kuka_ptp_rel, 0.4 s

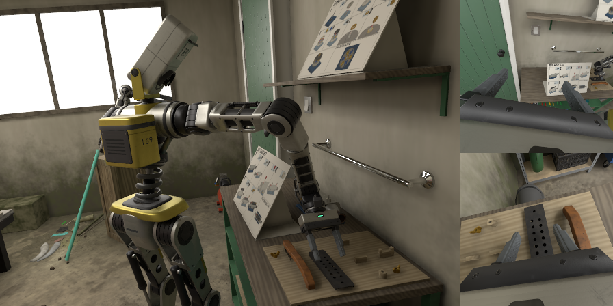R joints 65 99 -124 98 -123 68 159, 64 -624 62, -50 -43 -75, -66 75 0, 66. L joints 35 52 19 117 -73 85 -23, 403 257 519, 51 -80 -30, -86 -49 -14, 110. Torso joints 469. Base. Camera -710 -820 552, 82 53 -21, 53 -84 -9

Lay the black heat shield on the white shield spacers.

R: PTP_REL {A1 -2.12, A2 -5.07, A3 -3.10, A4 -3.81, A5 0.79, A6 -4.90, A7 3.94}
L: PTP_REL {A1 -0.03, A2 0.00, A3 0.06, A4 0.01, A5 0.02, A6 0.02, A7 -0.01}
